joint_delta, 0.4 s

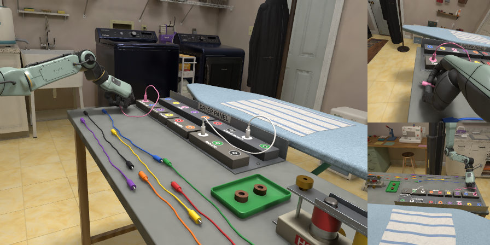R joints 19 0 102 -15 -62 59, 592 -191 8, 38 16 -91, 39 -92 0, 0, tips 23 40 128, 25 65 131, 9 54 76, -13 51 68. Torso joints 684. Base. Camera -463 -716 329, 93 22 -31, 25 -97 6

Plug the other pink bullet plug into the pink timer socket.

R554584563572334237500t501508497i502491495m500500499r500501499
